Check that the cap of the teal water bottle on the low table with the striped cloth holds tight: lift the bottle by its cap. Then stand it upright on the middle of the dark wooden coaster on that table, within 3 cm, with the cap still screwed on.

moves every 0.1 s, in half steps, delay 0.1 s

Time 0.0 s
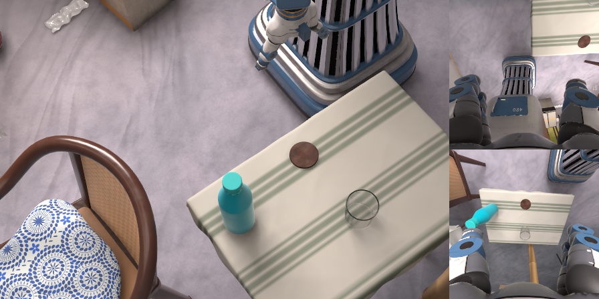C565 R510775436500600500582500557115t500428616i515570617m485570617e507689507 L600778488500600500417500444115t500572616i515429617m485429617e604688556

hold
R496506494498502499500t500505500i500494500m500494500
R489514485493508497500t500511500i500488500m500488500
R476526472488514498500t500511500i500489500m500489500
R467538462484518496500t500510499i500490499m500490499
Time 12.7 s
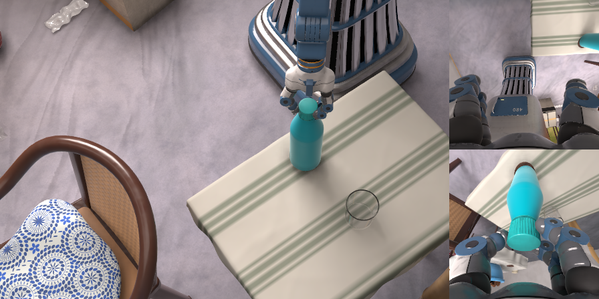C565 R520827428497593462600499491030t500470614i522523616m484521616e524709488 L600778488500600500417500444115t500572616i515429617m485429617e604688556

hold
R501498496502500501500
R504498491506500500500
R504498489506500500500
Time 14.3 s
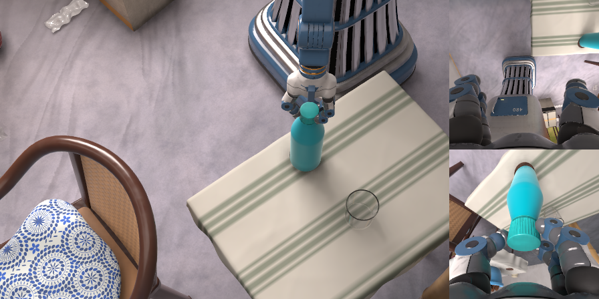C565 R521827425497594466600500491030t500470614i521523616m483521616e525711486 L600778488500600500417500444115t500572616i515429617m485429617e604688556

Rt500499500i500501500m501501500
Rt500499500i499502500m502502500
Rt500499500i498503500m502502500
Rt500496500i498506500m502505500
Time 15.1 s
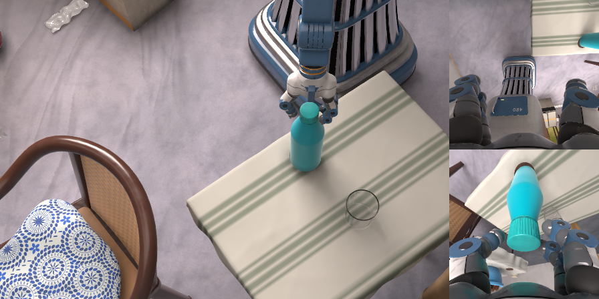C565 R521827425497594466600500491054t500459615i519536617m485534617e525711486 L600778488500600500417500444115t500572616i515429617m485429617e604688556

Rt500502500
R500498500t500499500i499503500m500503500
R501492503t500493500i499508500m500508500
R502482507t500487500i499513500m500513500
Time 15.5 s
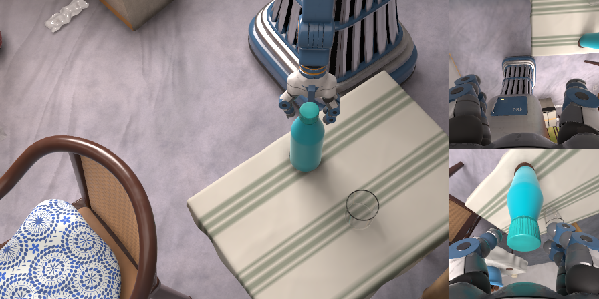C565 R521827425497594466600500491061t500457616i516541618m485541617e525711486 L600778488500600500417500444115t500572616i515429617m485429617e604688556

R501466513t500484500i500517500m500517500
R501448520t500487500i500514500m500514500
R502430524
R502418529
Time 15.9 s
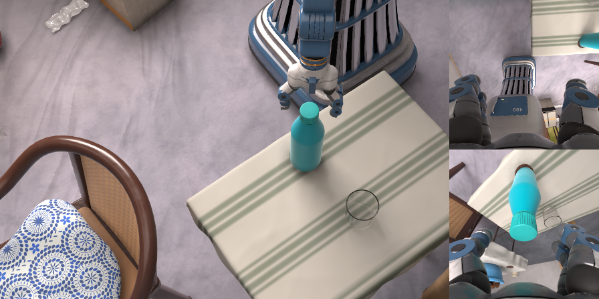C565 R521820428497594466600500491092t500442616i515556618m485556618e526705490 L600778488500600500417500444115t500572616i515429617m485429617e604688556

R504422529
R502436524
R501454515
R500470511
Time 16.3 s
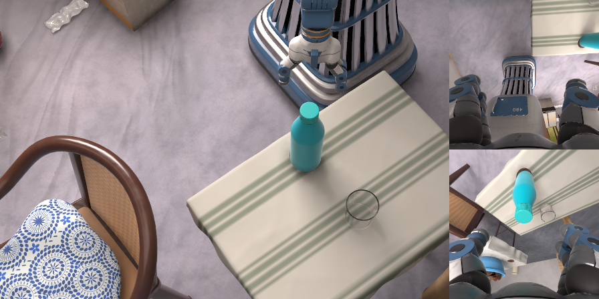C565 R521803434497594466600500491099t500438616i515560618m485560618e526692501 L600778488500600500417500444115t500572616i515429617m485429617e604688556

R500486506
R501496503
hold
hold
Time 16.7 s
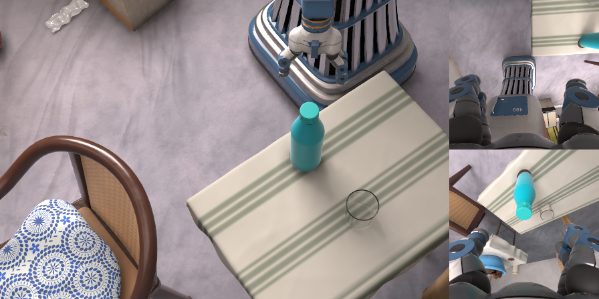C565 R522799435497594466600500491099t500438616i515560618m485560618e526689504 L600778488500600500417500444115t500572616i515429617m485429617e604688556

hold
hold
hold
hold
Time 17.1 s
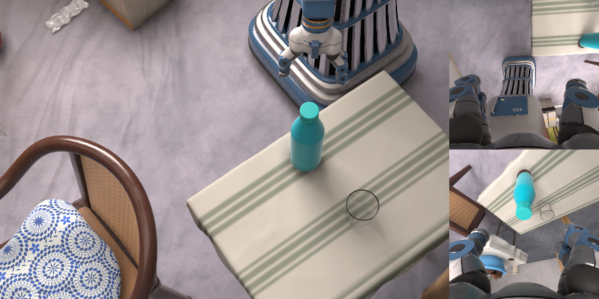C565 R522799435497594466600500491099t500438616i515560618m485560618e526690504 L600778488500600500417500444115t500572616i515429617m485429617e604688556

hold
hold
hold
hold
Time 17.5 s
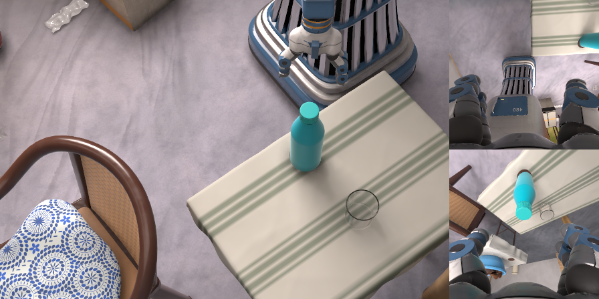C565 R522799435497594466600500491099t500438616i515560618m485560618e526690504 L600778488500600500417500444115t500572616i515429617m485429617e604688556

done
